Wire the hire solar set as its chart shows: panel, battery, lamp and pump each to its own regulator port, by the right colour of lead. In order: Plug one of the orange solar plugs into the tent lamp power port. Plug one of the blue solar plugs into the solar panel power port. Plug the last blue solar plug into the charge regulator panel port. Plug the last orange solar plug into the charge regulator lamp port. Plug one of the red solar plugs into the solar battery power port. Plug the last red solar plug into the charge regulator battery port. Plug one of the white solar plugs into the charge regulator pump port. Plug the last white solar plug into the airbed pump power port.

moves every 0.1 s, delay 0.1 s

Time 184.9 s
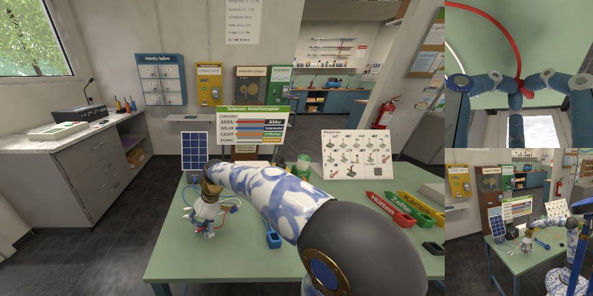C526 R484624342480598498443487419007t500490631i513509632m490501631e532540273

R528500536502534498500
R528501536503535499500
R528501536503535499500
R529501536503534500500
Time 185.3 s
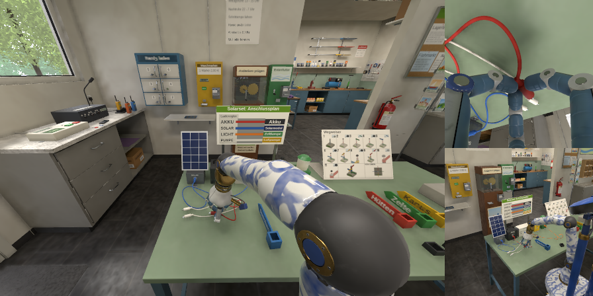C526 R497624358484598510410490458007t500490631i513509632m490501631e533541277

R529502536504534502500
R528501535505534503500
R528501536505534503500
R528502536506534504500
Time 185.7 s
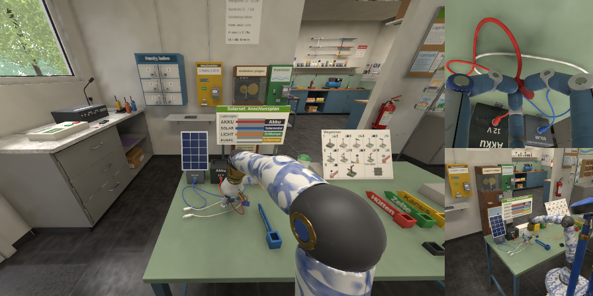C526 R509624373489597522401488507007t500490631i513509632m490501631e534542283

R528502536506534506500
R527504537506533507500
R525507538507533507500
R520510537507533508500
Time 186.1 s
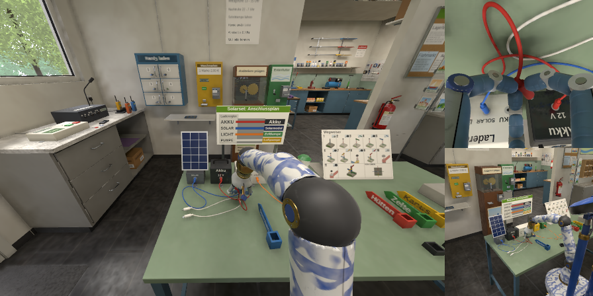C526 R522626390495594534418477553007t500490631i513509632m490501631e535545290

R515513535507531509500
R509516529507525508500
R503516523506518506500
R500512516503510504500
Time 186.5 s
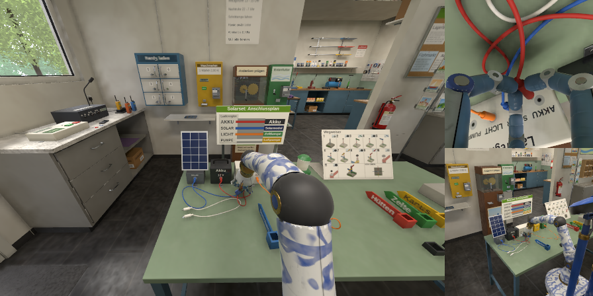C526 R528631404500590543450463578007t500490631i513509632m490501631e534549299

R500509510
R499504505501500500500
R499501502
hold
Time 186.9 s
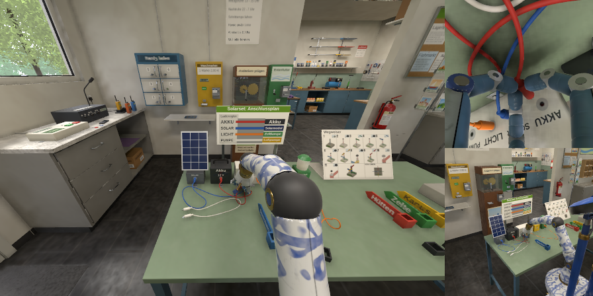C526 R528635408500590545456460580007t500490631i513509632m490501631e533552303

hold
R498497504504495497500
R497494509507491495500
R498496510506493497500
R500499509
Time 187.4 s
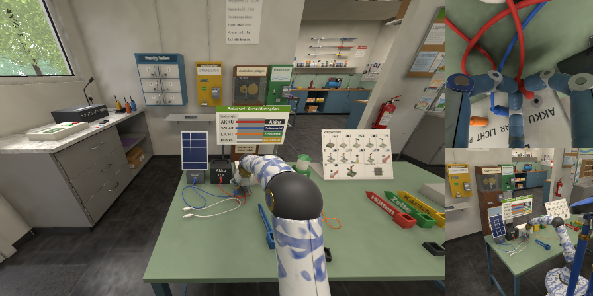C526 R527633410501587549449458575007t500490631i513509632m490501631e533551303

hold
hold
hold
R500498501501500500500t500506496i488492492m511499493
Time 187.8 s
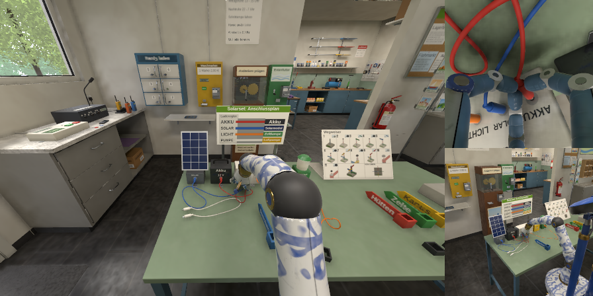C526 R527633412500586551447457573007t500490631i513509632m490500631e533552304

R500496501502500500500t500508494i485490489m514497490
R500495501504500500500
R500495501504500500500t500509494
R500494501504500500500i484489488
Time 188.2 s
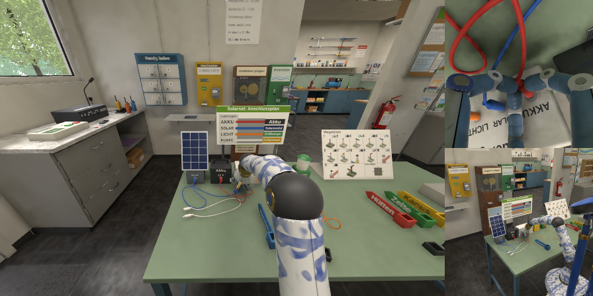C526 R527632412500584554447454572007t500490631i513509633m491499631e533551303

R500493501505500500500
R500495503505500500500
R501498505503500500500
R501500506502500500500
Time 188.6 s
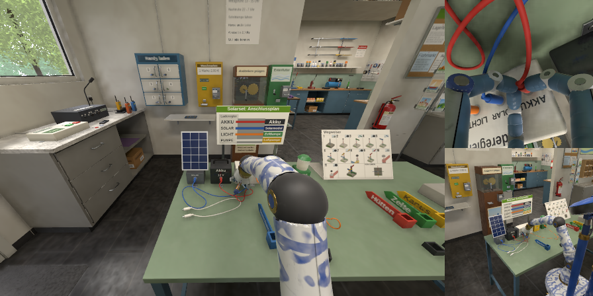C526 R527630413500581559447450568007t500490631i512509633m491498631e533550301

R501500507502501500500
R501500508503501500500
R501500509
R501500509502500500500
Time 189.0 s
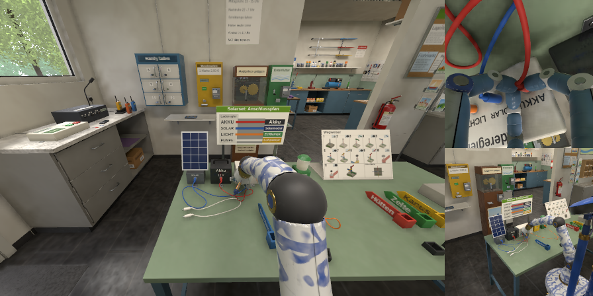C526 R527630414500579561447448567007t500489631i513508632m492497630e532550301

R501500507
hold
hold
R501499503
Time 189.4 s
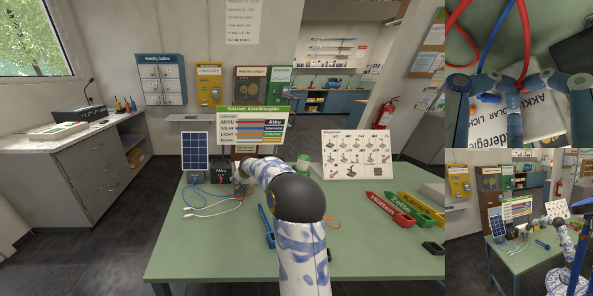C526 R527630415500578562447448566007t500489631i513508632m492496630e532550301

R501499500
R501499498
R501499496
hold
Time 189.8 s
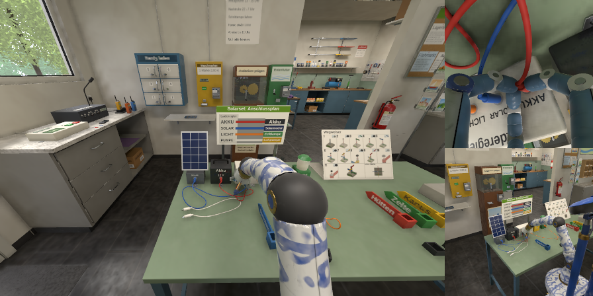C526 R527630414500578562447447566006t500490631i512509633m492497631e532550300

Rm513499491
R500499498t500503496i490491491m507501494
Rt500493501i500497497m497508500
Rt500487501i507501499m489512501
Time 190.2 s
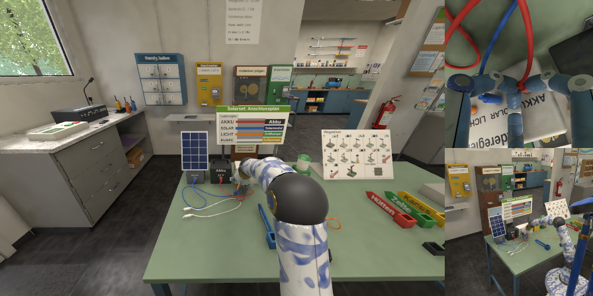C526 R527630413500578562447447566006t500491631i512510633m492498630e532550300

Rt500486502i509502500m488513502
Rt500491501i509502501m490511502
Ri504501501
Rt500498500i501500500m494507503
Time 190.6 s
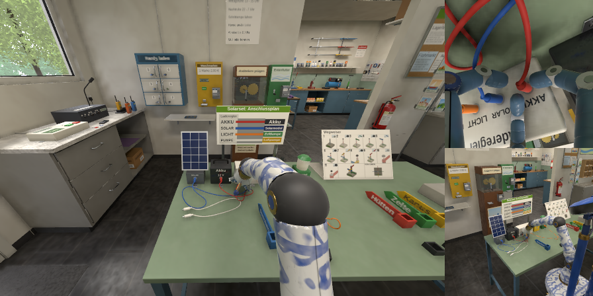C526 R527630413500578562447447566027t500477632i520511633m483508630e532549299

Ri499500500m494507503
R500499500m494507504
R500499498t500500501m494508504
R500500494m494508504
R500500492
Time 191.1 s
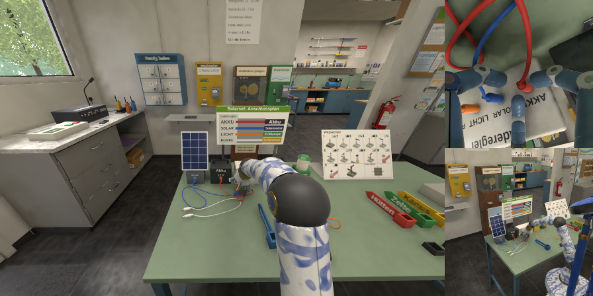C526 R527630412500578563447447566030t500476632i520511633m481511632e532549299

R500500494t500501500m498502501
Rm502497499
Rm503495498
Rm503496498
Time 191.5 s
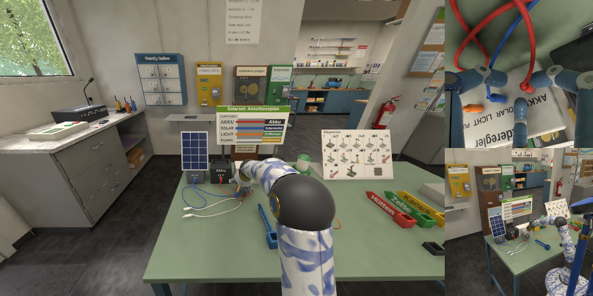C526 R527630410500578563447447566033t500477633i520511633m477516634e532548297

R500499499
R499493495
R499487489500499500500
R495483483498494497500
